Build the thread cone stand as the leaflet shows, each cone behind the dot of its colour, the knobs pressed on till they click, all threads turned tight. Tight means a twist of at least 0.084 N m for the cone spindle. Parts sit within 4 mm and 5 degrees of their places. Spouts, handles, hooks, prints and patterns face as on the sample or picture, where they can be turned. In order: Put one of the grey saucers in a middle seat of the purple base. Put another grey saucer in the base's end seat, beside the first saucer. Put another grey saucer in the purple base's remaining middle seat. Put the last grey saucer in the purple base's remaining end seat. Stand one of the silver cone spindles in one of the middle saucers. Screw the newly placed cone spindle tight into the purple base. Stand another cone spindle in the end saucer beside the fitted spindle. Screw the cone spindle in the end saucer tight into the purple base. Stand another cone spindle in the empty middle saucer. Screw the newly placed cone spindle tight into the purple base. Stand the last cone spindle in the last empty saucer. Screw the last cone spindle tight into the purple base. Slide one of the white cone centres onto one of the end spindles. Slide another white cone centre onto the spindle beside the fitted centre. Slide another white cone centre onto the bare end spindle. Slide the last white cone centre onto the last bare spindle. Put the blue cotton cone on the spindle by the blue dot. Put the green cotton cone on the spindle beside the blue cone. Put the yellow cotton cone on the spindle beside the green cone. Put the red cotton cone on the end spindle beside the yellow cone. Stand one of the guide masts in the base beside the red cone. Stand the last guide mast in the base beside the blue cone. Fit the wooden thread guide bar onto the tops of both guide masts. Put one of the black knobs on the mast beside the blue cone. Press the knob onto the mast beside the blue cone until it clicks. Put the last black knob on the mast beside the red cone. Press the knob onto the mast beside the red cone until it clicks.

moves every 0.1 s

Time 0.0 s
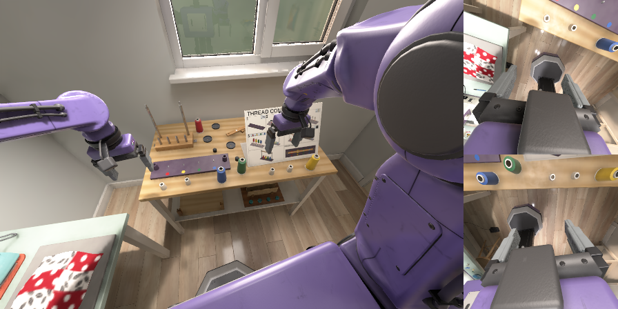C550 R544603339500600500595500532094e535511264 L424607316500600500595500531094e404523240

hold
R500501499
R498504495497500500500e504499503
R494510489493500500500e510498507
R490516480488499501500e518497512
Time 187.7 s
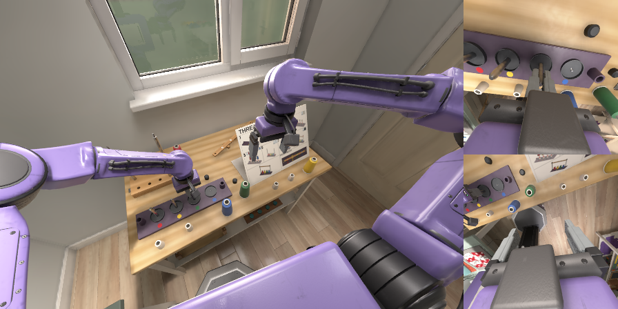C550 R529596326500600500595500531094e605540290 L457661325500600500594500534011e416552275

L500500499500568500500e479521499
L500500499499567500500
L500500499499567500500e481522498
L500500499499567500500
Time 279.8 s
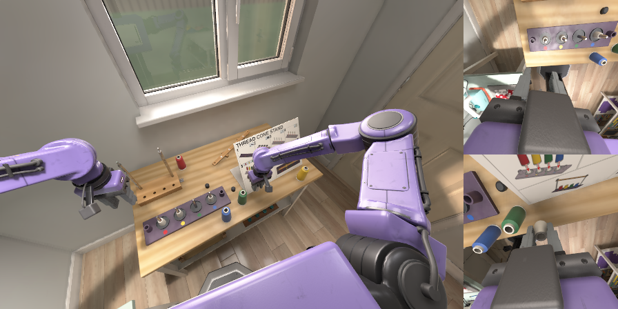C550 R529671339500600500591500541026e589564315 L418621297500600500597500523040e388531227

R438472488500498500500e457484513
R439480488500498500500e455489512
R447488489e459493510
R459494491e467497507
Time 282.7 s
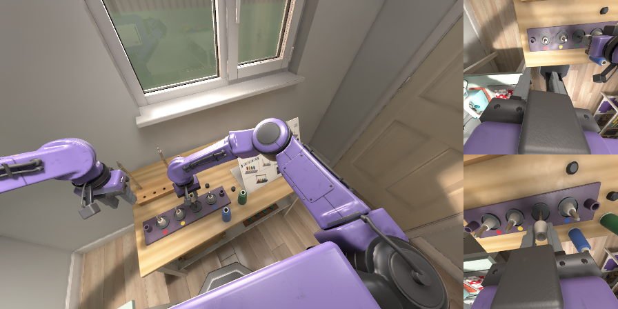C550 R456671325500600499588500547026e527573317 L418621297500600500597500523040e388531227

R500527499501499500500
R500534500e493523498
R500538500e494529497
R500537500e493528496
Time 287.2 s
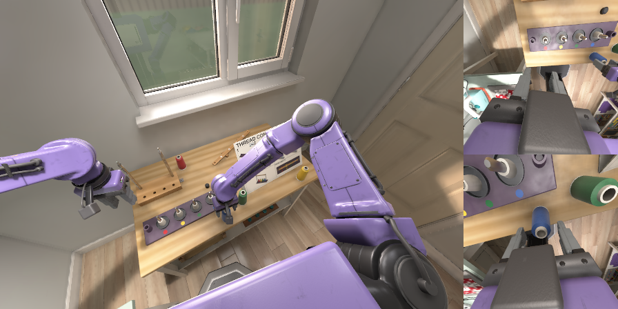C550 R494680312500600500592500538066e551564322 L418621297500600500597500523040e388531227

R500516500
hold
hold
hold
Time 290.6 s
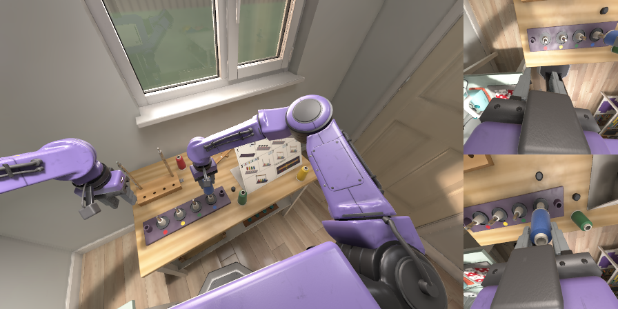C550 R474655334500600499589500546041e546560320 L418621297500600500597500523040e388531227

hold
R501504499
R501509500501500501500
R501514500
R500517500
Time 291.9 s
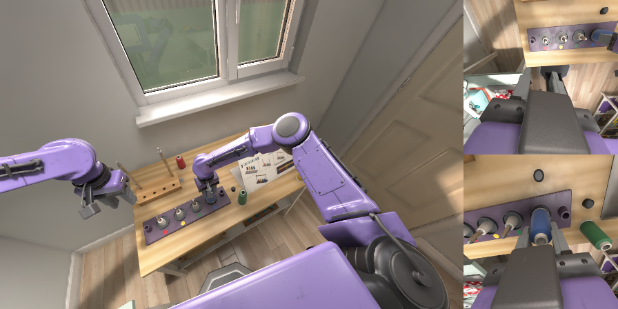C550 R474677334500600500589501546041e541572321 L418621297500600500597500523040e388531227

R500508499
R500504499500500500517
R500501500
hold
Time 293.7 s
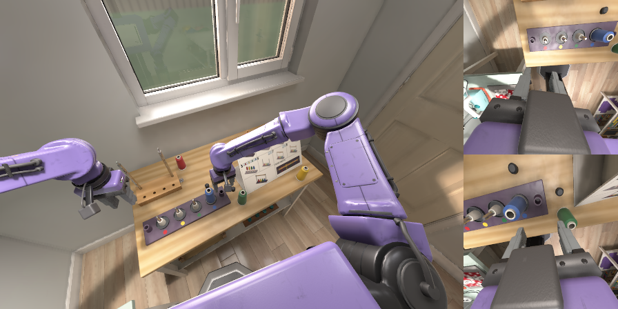C550 R493661334500600501590500543066e560558321 L418621297500600500597500523040e387531227

R519501499500502499500
R524504500
R534508500500502500500
R541516500500502500500e530506497
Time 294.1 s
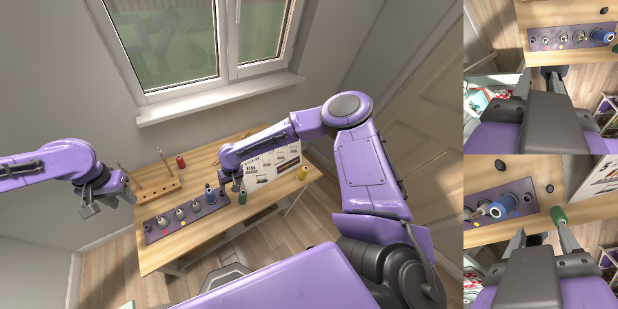C550 R501662334500600501591499542066e567557320 L418621297500600500597500523040e388531227

R542521500499503500500
R534520500
R524515499500502500500
R512508499
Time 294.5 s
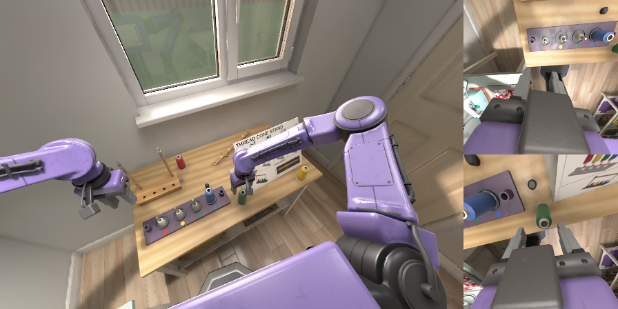C550 R513669334500600500592500539066e575560319 L418621297500600500597500523040e388531227

hold
hold
R501500500
hold
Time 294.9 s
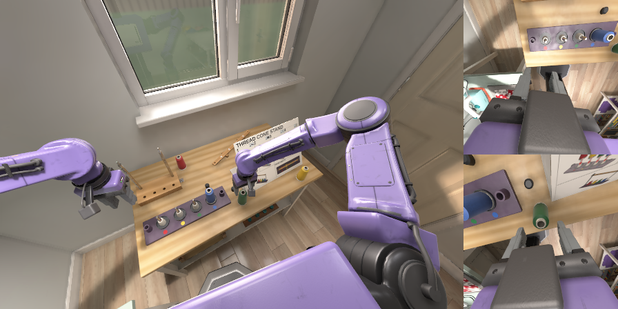C550 R514670334500600501592500539066e577560319 L418621297500600500597500523040e388531227

hold
hold
R500506501
R500514501499500500500
R500527501e492517506
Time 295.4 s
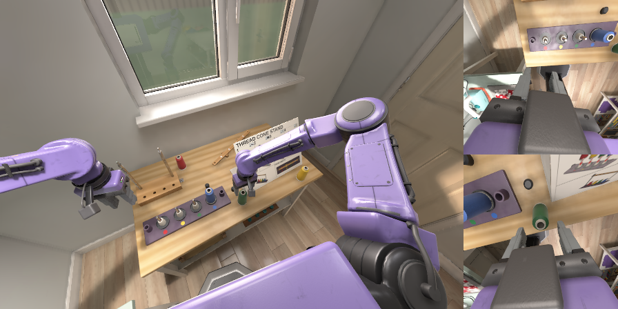C550 R515671334500600500592500539066e576561320 L418621297500600500597500523040e388531227

R500535501e488524508
R500534500e488522507
R500527500e491517505
Re496510502
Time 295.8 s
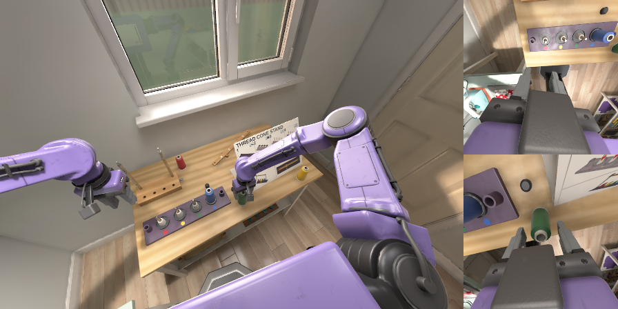C550 R514682334500600499592500539066e572568321 L418621297500600500597500523040e388531227

R501507499
hold
hold
R500500500
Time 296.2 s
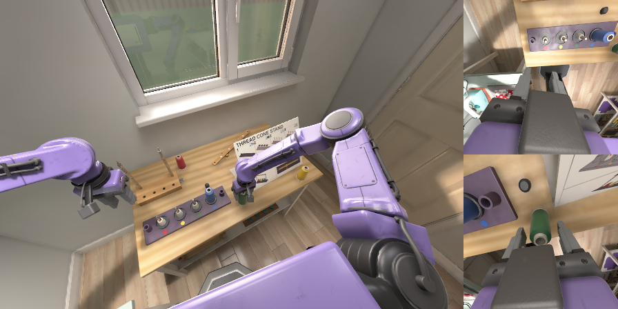C550 R515683334500600500592500539066e572569322 L418620297500600500597500523040e388531227

R500500500500500499470
hold
hold
hold
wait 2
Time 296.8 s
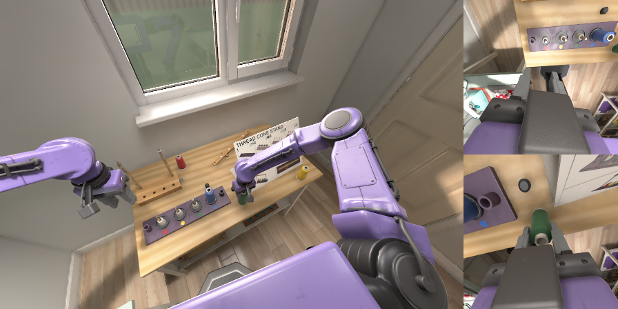C550 R515683334501600500592499539041e572569322 L418620297500600500597500523040e388531227

R500493500
R499485500
R496470500
R492457499e510475493
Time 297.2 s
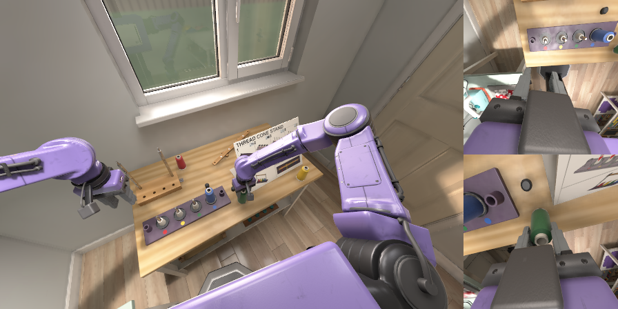C550 R514678334501600500592499539041e573566321 L418620297500600500597500523040e388531226

R488444498e510470491
R483438497500499500500e507468490
R474439495e495469491
R463446493499498500500e483473494
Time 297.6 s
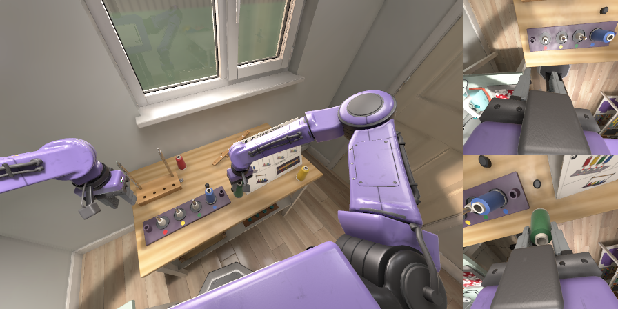C550 R508658333500600500592500539041e575556318 L418621297500600500597500523040e388531227

R450461491499497500500e466481499
R440475490e453490503
R434488489500497500500e444499504
R431495489500497500500e441506503
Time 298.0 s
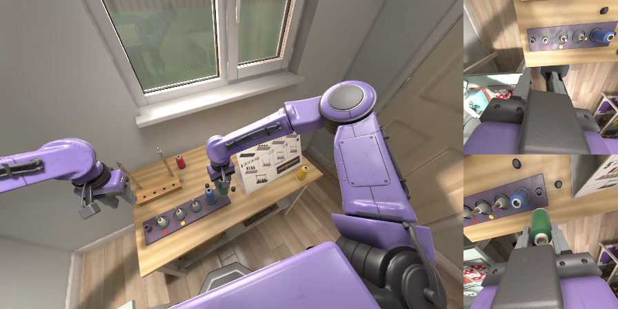C550 R488650330501600499591499542041e561551318 L418621297500600500597500523040e388531227

R430499489500496501500e440510500
R431502488e441514497
R436507489500497501500e444518495
R443512490500497501500e449521493
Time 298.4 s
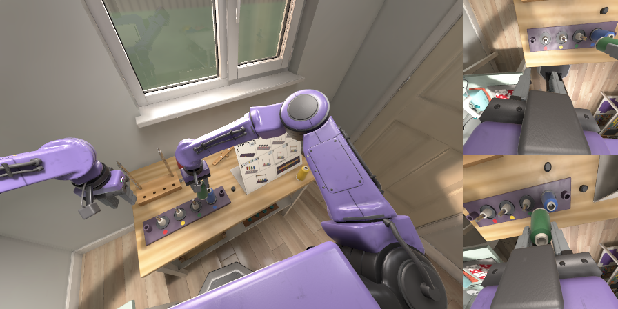C550 R466651326501600499589499546041e541555318 L418621297500600500597500523040e388531227

R457514493e461520494
R471512496e474516495
R485508498
hold
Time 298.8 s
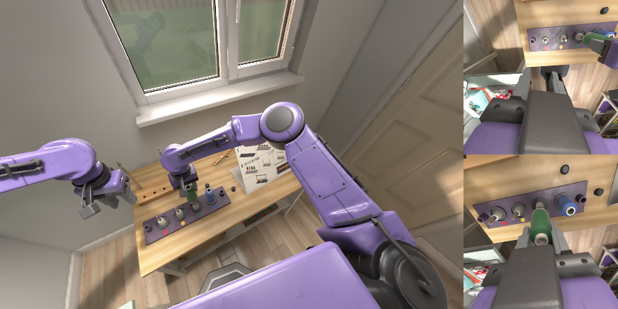C550 R456654325501600499588500547041e530561316 L418621297500600500597500523040e388531227

hold
hold
hold
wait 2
R501504500
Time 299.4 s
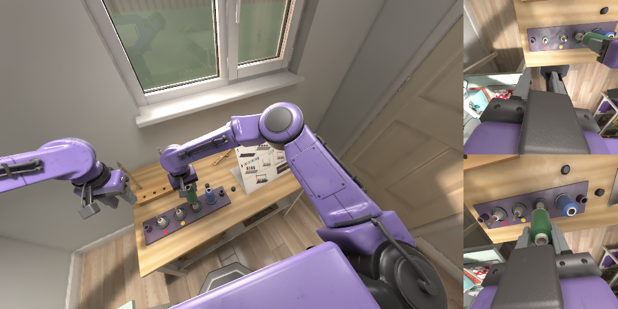C550 R456655325501600499588500547041e530561316 L418620297500600500597500523040e388531227

R501509500501500500500
R501514500
R500517500
R500521500
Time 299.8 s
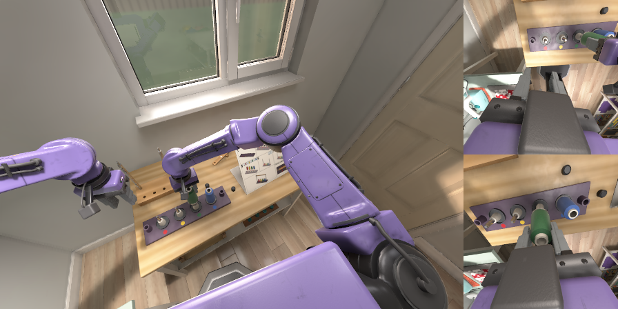C550 R456659325501600500588500547041e529563316 L418620297500600500597500523040e388531227

R500526500e496518502
R500533500
R500539500
R500537500
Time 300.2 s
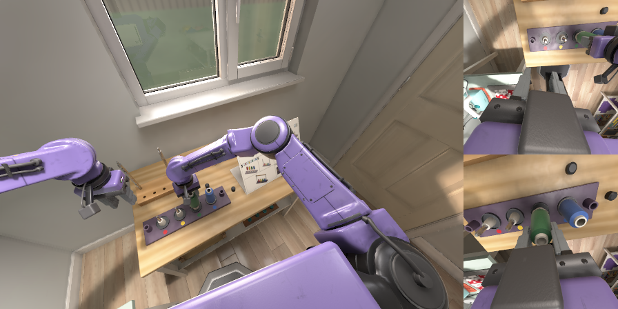C550 R456671325501600499588500547041e526570316 L418621297500600500597500523040e388531227

R500531500
R500522499
R501515499
R501508500
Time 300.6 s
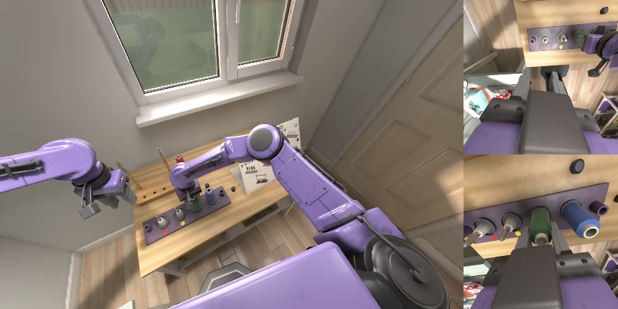C550 R456678325501600500588500547041e524575316 L418621297500600500597500523040e388531227

R500504500500500500517
R500501500
hold
hold
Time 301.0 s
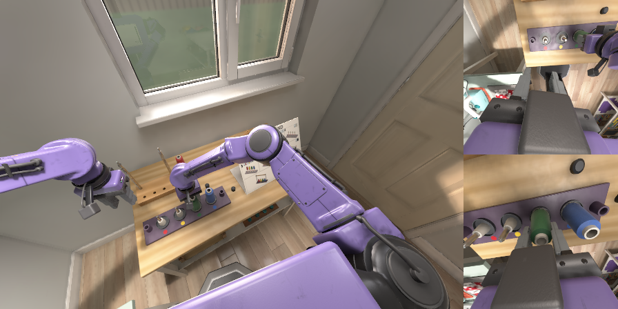C550 R456679325501600500588499547041e524576316 L418621297500600500597500523040e388531227

hold
hold
hold
hold
R500493500
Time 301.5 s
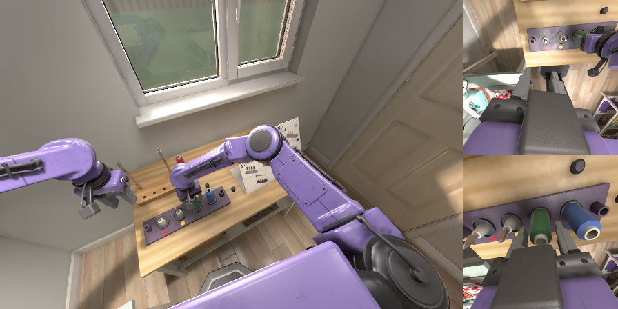C550 R456679325501600500588499547058e524576315 L418621297500600500597500523040e388531227

R500485500e505492502
R501471500e508483503
R505462501e515475504
R522464507e528471508
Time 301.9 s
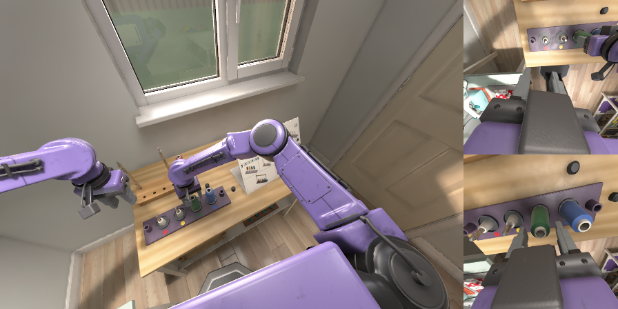C550 R457671325501600500588500547058e527571316 L418621297500600500597500523040e388531227

R540473512
R557483517500501500500
R564490520499501500508e556480511
R567493521499502500500e559484508
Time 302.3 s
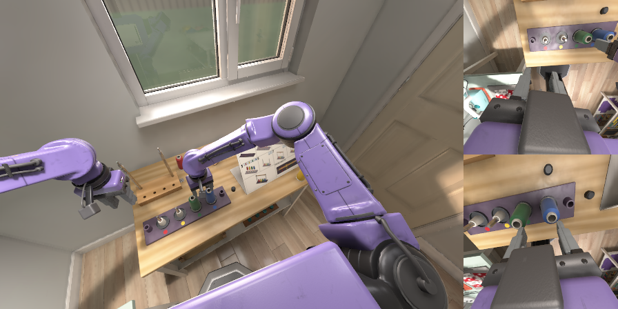C550 R472664330500600500589500546066e541562320 L418621297500600500597500523040e388531227

R568494521e560488505
R568494520e560490501
R568495520500501499500e560492497
R568496520e559496494
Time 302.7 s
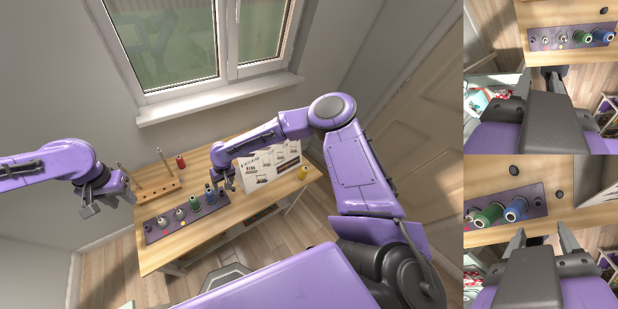C550 R491662336500600500589500545066e561558321 L418621297500600500597500523040e388531227

R568497521500501500500
R569498521500502500500
R568499521e555502484
R568499520e553506481
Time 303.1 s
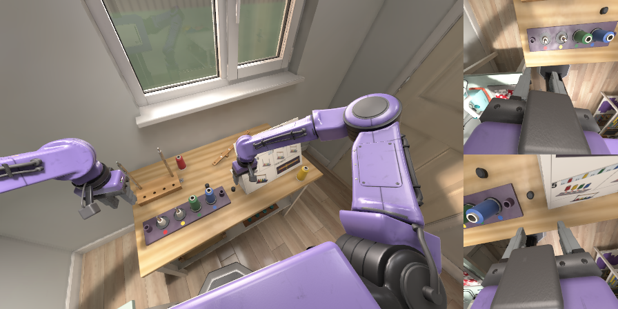C550 R514661343499600500590501544066e581558317 L418621297500600500597500523040e388531227

R568500521500501499500e551509479
R567501520e548511477
R567501520500502499500e544512476
R567502520e540513475
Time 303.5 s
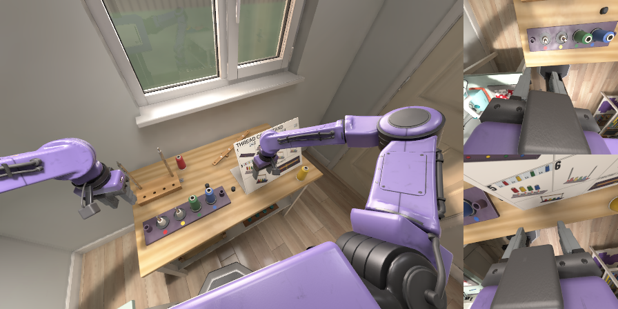C550 R539660351499600500590501543066e598561309 L418621297500600500597500523040e388531227

R568503521e535514476
R568506521500501499500e531516477
R567507521
R567510520500502499500
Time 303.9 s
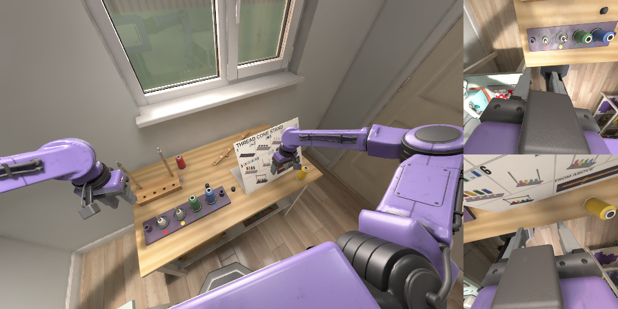C550 R562662358500600500591500541066e609566301 L418621297500600500597500523040e388531227

R566511521
R566512521
R565513520500501500500e509515492
R562513519
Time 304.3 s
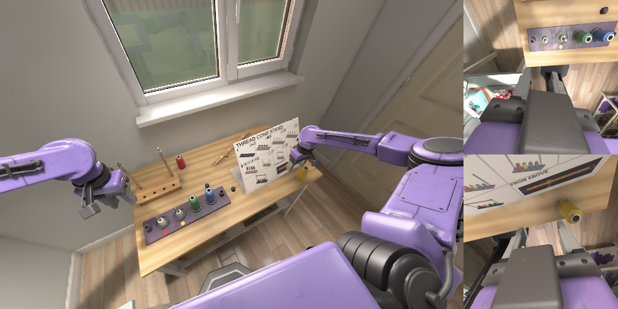C550 R584666365500600500592500540066e614571297 L418621297500600500597500523040e388531227

R556512517501501500500
R544509514501501499500
R530506510
R516502506
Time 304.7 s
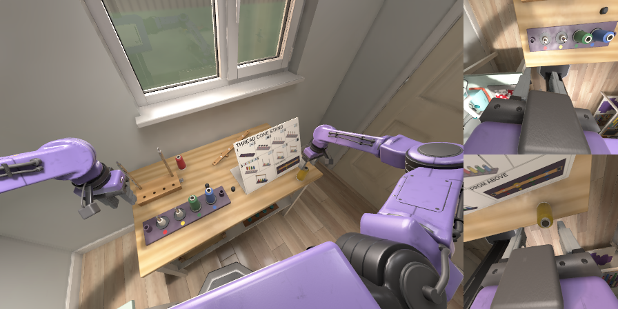C550 R600669370500600500592500539066e613573297 L418620297500600500597500523040e388531227

hold
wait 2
R500500500
hold
hold
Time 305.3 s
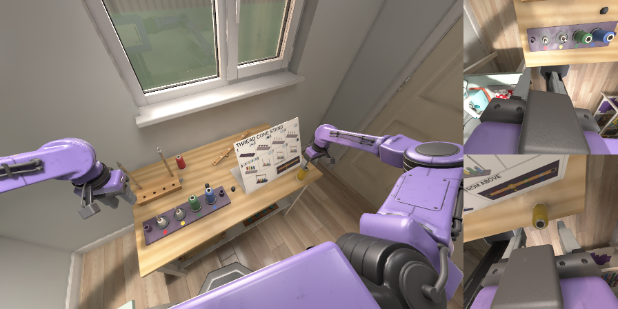C550 R602669370500600500592500539066e613574298 L418621297500600500597500523040e388531227

R500506500
R500514499500501500500
R500527499
R500536499
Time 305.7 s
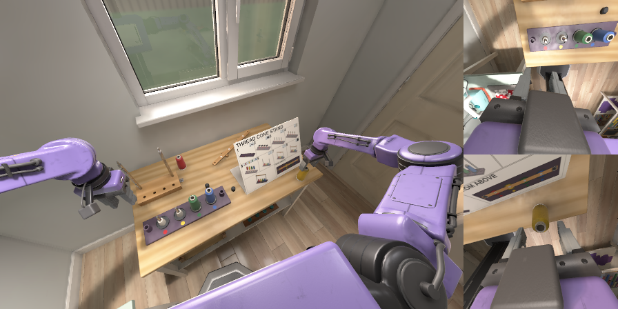C550 R602675370500600500592500538066e612574300 L418621297500600500597500523040e388531227

R500535500
R500527500
R500515500
R500507500
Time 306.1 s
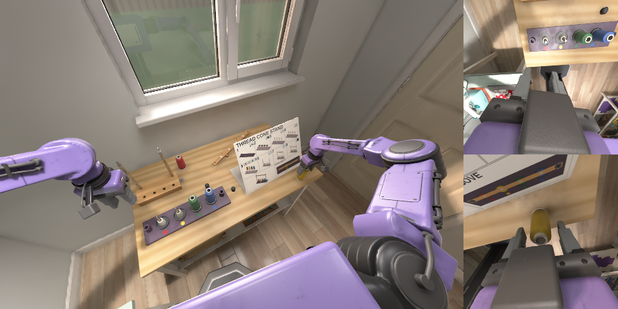C550 R602683370500600500592500538066e608578303 L418621297500600500597500523040e388531226

hold
hold
hold
R500499500500500500470
hold
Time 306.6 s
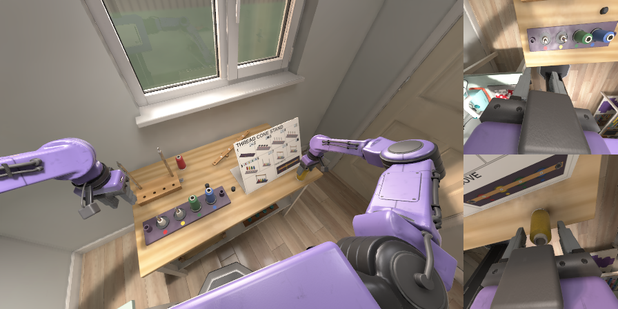C550 R602684370500600500592500538066e608578304 L418621297500600500597500523040e388531227

hold
R500500500
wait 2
R499493500
R498485499
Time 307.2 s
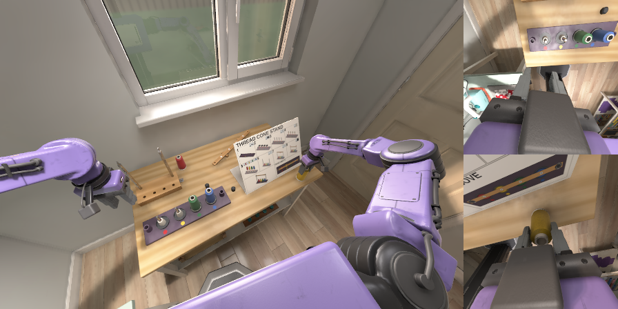C550 R602684370500600500592500538041e608578304 L418621297500600500597500523040e388531227

R493469496
R487456493e519486478
R479445489e522488474
R474439486e522492472
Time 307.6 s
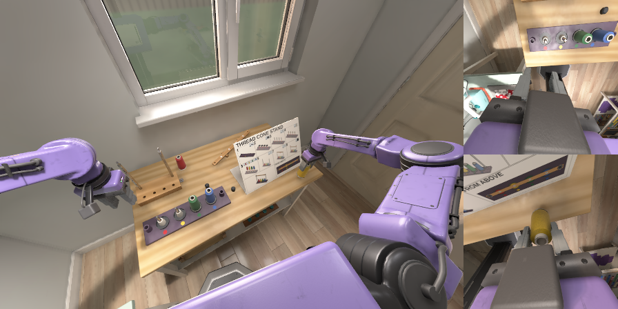C550 R599671368500600501592500538041e614573297 L418621297500600500597500523040e388531227

R472436485e520495472
R471435484e517498474
R470435484e513500479
R469437483e509501485
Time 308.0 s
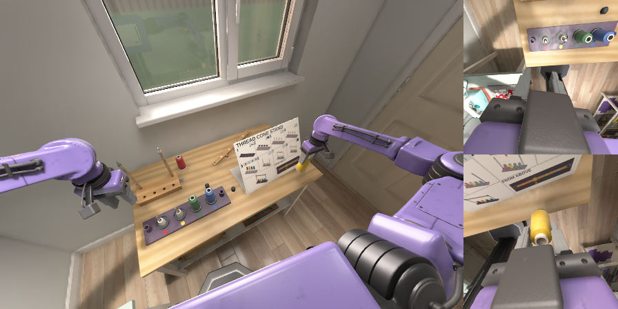C550 R589650364500600501592500538041e620572288 L418621297500600500597500523040e388531227

R464442480
R459451478
R458465478
R462479479
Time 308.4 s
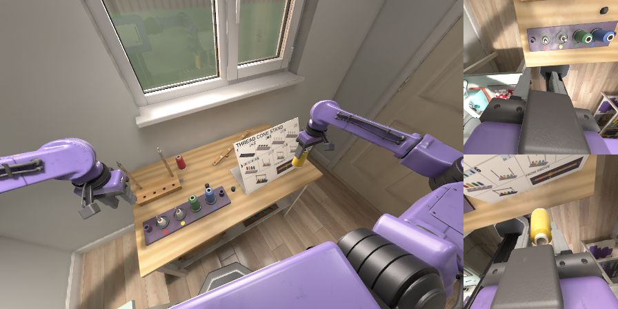C550 R576633357500600501593499538041e621572286 L418621297500600500597500523040e388531227

R471490484
R479496488499500501500
R478499488
R471500485
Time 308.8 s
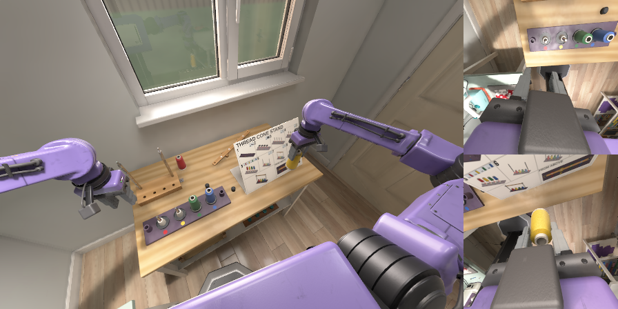C550 R568630352500600500592500538041e620569287 L418621297500600500597500523040e388531227

R457500478
R447499472e486479515
R443499469e481475518
R445500470e479476519
